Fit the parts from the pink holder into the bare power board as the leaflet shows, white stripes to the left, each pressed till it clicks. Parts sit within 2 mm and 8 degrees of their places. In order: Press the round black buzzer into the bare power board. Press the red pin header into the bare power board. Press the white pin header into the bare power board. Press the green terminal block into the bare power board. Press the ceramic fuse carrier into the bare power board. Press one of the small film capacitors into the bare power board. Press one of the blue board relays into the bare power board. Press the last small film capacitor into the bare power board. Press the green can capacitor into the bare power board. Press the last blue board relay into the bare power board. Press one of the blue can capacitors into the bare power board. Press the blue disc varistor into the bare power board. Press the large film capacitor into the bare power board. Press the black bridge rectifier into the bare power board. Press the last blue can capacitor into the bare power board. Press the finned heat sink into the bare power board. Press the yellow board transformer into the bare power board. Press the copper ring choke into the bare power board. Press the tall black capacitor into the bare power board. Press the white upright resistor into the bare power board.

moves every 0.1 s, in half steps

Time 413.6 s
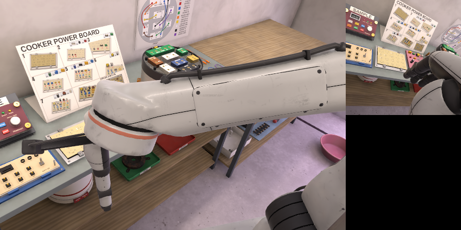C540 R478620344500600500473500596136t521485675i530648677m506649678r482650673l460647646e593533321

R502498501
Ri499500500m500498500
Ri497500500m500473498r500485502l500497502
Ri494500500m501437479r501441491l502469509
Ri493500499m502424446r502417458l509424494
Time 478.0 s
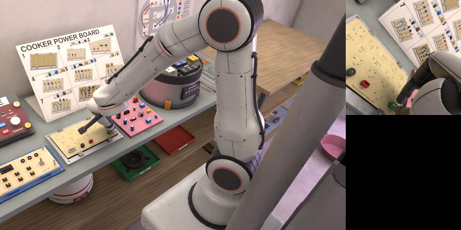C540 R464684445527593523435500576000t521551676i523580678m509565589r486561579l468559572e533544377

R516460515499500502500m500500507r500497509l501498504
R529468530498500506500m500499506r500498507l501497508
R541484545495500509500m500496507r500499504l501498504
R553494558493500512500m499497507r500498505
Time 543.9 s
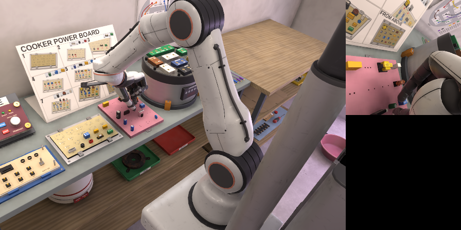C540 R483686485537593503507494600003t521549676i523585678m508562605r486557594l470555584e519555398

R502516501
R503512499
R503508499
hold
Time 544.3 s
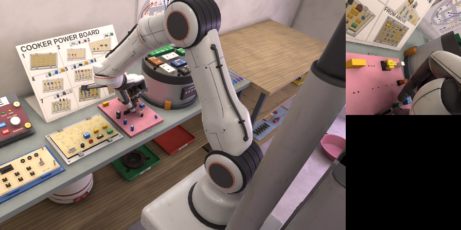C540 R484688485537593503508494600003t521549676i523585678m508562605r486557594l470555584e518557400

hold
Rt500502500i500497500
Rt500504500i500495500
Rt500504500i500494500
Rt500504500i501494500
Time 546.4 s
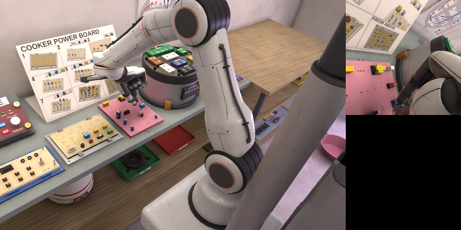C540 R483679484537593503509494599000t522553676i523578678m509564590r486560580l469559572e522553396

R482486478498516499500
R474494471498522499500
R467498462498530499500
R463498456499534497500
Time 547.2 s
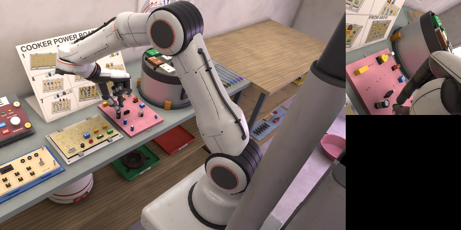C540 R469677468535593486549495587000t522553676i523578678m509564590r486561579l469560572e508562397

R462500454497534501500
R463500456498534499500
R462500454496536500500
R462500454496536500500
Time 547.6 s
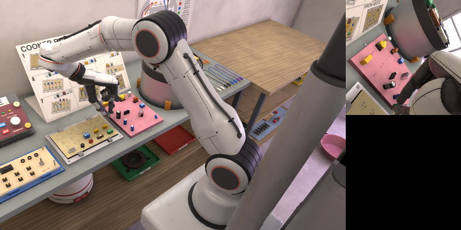C540 R460677457529593477570496571000t522553676i523578678m509564590r486561579l469560572e501568398

R463500456497536501500
R464500454497536501500
R464500454497536501500
R464500454497536501500
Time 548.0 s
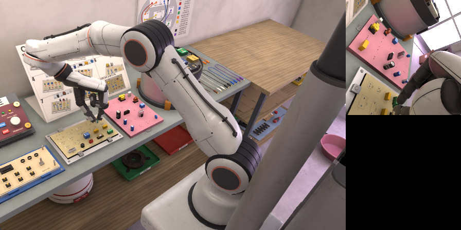C540 R451677447521593470587496550000t522553676i523578678m509564590r486561579l469560572e495575399

R464500454497536501500
R466500455497536501500
R464500452497536503500
R466500453497536503500
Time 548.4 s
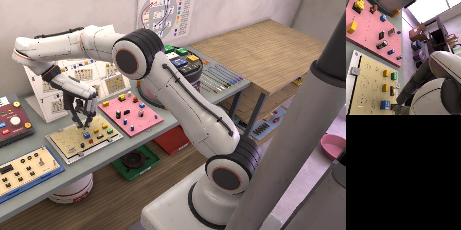C540 R442677436512593465597497525000t522553676i523578678m509564590r486561579l469560572e490581400

R466498455497536501500
R466500455497534501500
R472506462497528503500
R481512471497524503500
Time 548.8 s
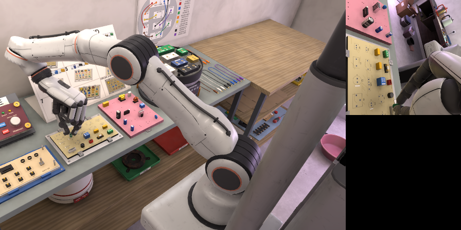C540 R434678426502593462600498501000t522553676i523578678m509564590r486561579l469560572e488585400

R487522482499516502500
R495532492499508502500
R500530496
R502520501499502502500
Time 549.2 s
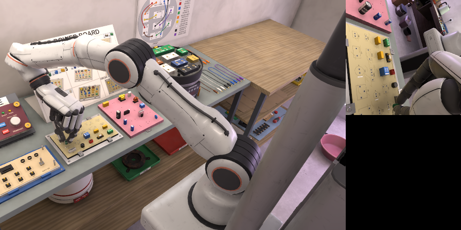C540 R432684423499592462600498493000t522553676i523578678m509564590r486561579l469560572e486588401

R504508501
hold
hold
hold
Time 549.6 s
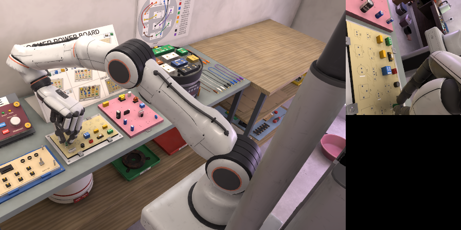C540 R432685423498592462600499492000t522553676i523578678m509564590r486561579l469560572e486589401

R504500501
R506500502
R506502502
R504502500
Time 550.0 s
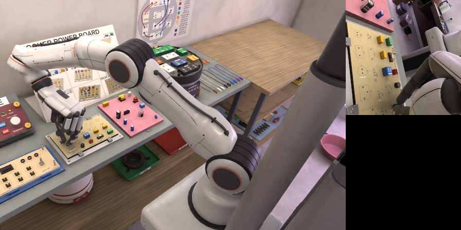C540 R432685424498592462600499492000t522553676i523578678m509564590r486561579l469560572e486589402

R504504500
hold
R502502501
R502502501
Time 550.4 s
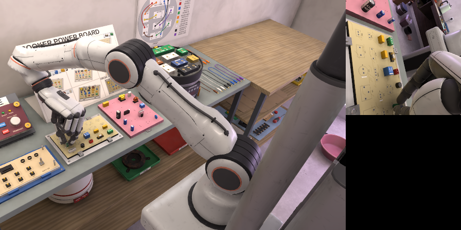C540 R432686424498592462600499492000t522553676i523578678m509564590r486561579l469560572e486589402

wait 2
R503498499
hold
Rt502512496i502489496
Rt501504499i501496499
Rt500499500i500501500
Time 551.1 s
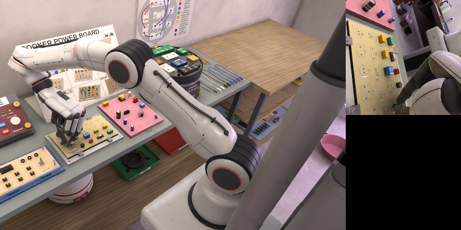C540 R432687424498592462600499492000t522552676i523578678m509564590r486561579l469560572e486589402

Rt500499500
Rt500499500i500502500
Rt500498500i499502500
Ri499503500
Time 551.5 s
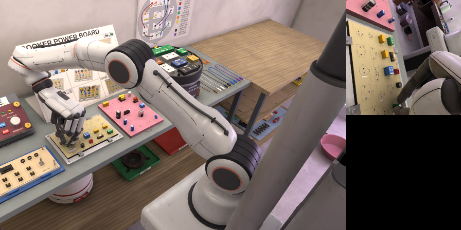C540 R432687424498592462600499492001t521550676i523580678m509564590r486561579l469560572e486589402

hold
Ri500503500m500497505r500498506l501498505
Rm500498510r500498505l501496507
Rm500501508r500497509l501496506
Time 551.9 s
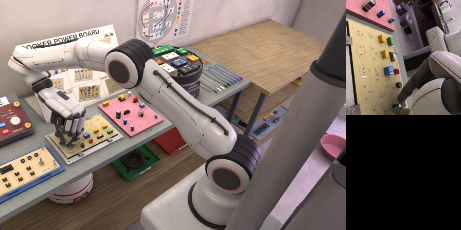C540 R432687424498592462600499492002t521549676i523583678m509561595r486559584l469557576e486589402

Rm500500505r500500505l501499505
Rm500500503r500501505l501500505
Rm499500503r500500503
Rm499500503r500500503
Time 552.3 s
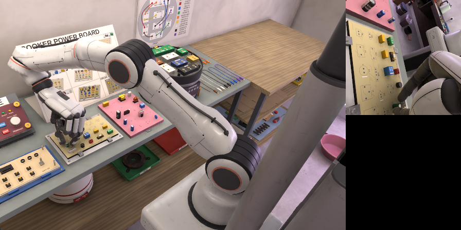C540 R432687424498592462600499492003t522549676i523584678m509562601r486559591l470556583e486589402

R502494501m500500503r500499502l500500502
R502490501m500500503
R500486500501500496500r500499501
R498486499504500491500t500502500i500497500m500500502r500499501
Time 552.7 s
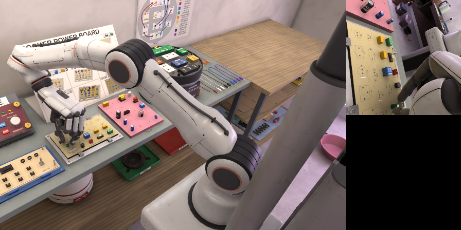C540 R432685424499592462600498492003t522549676i523584678m509562605r486558593l470556585e486589401

R497488497t500504500i500495500m500500501
R501492498i500495500
Rt500504500i501494500
Rt500504500i501494500
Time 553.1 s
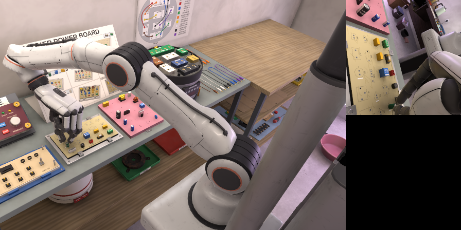C540 R432683424502593463600495492000t522553676i523578679m509562605r486557594l470556585e485591401

R503500499
R503502499t499504500
Rt500504500
R502500501t500501500i500498500
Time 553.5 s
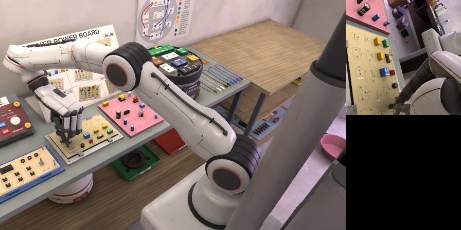C540 R432684424502593463600495492000t521556677i524575679m509562605r486557594l470556585e485591401

R502504501t500503498i500494498m500500498r500500498l501500498
R502508501t500504499i501494498m500500496r500500496l501500496
R503510499m500500495r500500496
R503510499t500505499i500499500r500501497
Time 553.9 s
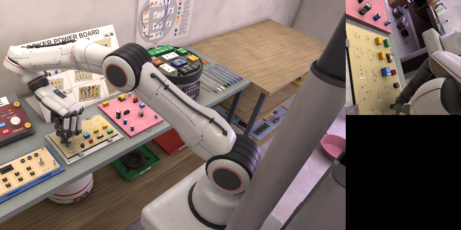C540 R432685424502593463600495492000t521555677i524572678m509562602r486557590l470556581e485592401

R503512499t501509498i501493498m500500499r499501500
R501512498t501510497i501492497r499501500
R501514498m500500499r500500499l500501499
R501512498
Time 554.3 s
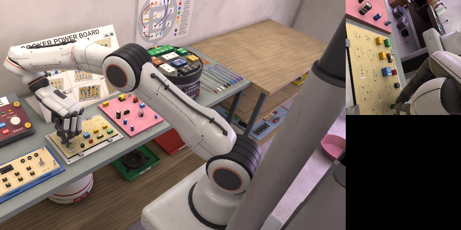C540 R432685424502593463600495492000t521557677i523574678m509562600r486558589l470556581e484592401

R501504498m500500498r500500498l500501499
R501498498
R503496499
Rl501500499
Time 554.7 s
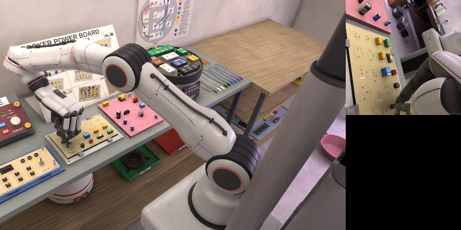C540 R432685424502593463600494492000t521557677i523574678m509562598r486558588l469557580e485592401

Ri501492498
Rt501509497i501491497m500500499r500501499
Rt501510497i502490497m500500498r500501498l500500498
R501496498t501511497i502489496m500501497r500501498
R501490498r500501498
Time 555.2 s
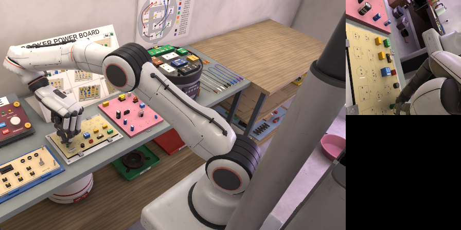C540 R432685424502593463600495492000t521558677i524574679m509562596r486559586l469557577e485591401

R503482499500498500500t501506498i501495498m500500501r500500501l501500501
R506476502500496500500t501502499i500498499m500499506r500500503l500500502
R511476511500488500500t501493500i499508500m500500508
R521478523498478499500t500488500i498513500m500500507r500500503l500499502
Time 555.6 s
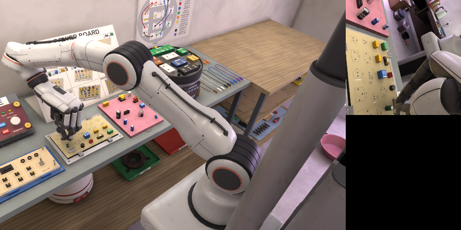C540 R433681425504593463600495497000t521556676i523576678m509562601r486559588l469557579e485589401

R533486536498464499500i498515501m500500503r499500503l500500502
R543494546500452500500i499506500m500500502l500500502
R549498552502444501500r500500503l501500502
R553498558503438499500i500499499l501500502
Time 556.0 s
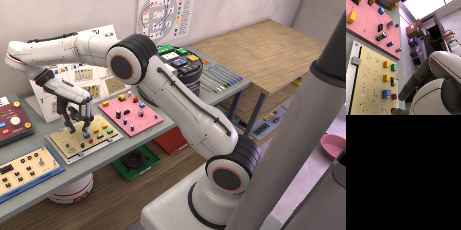C540 R441679435515593465595495530007t521546676i522587678m509562605r486559591l469556582e489583399

R555498559503436499500r500499502l501500502
R555498559503438499500r500499502l500499502
R555496559503438499500
R557498560503438499500l501499501
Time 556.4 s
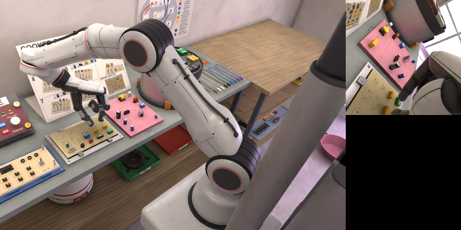C540 R453679448530592476571495570007t521546676i522586678m509562606r486558594l469555584e496571396

R556498557504438501500
R557498558504438501500
R559496558504436501500
R557498558504438501500
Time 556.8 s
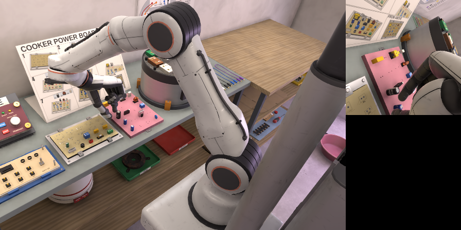C540 R466679462537592492531496595007t521546676i522586678m509562606r486557594l470555585e509559392

R556498555504440501500
R560498557504438501500
R561498555503438503500
R561500555501438503500
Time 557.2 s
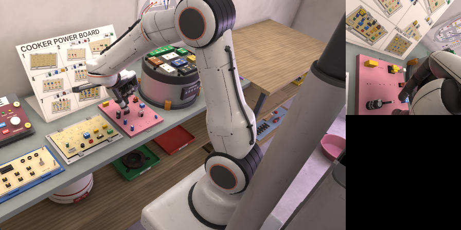C540 R478679476537592510485495599007t521546676i522587678m509562606r486558594l470555585e525550390

R559500554501440503500
R557498553501442503500
R550498544501450503500
R542502535501460503500
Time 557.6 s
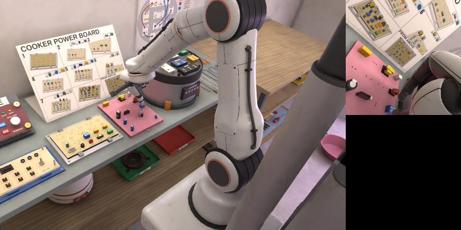C540 R489679488529592524445495583007t521546676i522587678m509562606r486557594l470555585e537546390

R528514521501474503500
R517524511501486503500
R507524503
R501516498
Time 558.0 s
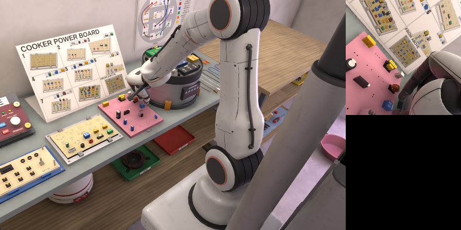C540 R493683492525593528435495575007t521546676i522587678m509562606r486557594l470555585e539546393

R501508498
hold
hold
hold
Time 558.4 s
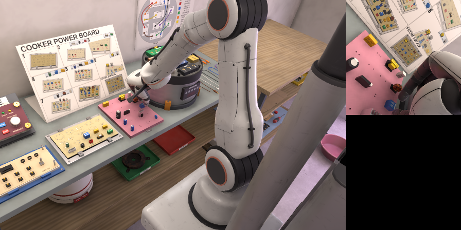C540 R493684492525593528435494576007t521546676i522587678m509562606r486557594l470555585e539547394

R500502500499498502500
R500508500
R502512501
R501514498
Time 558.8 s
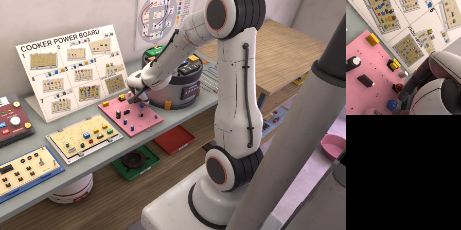C540 R492686492524593528434494575007t521546676i522587678m509562606r486557594l470555585e538547395

R501514498
R501510498
hold
hold
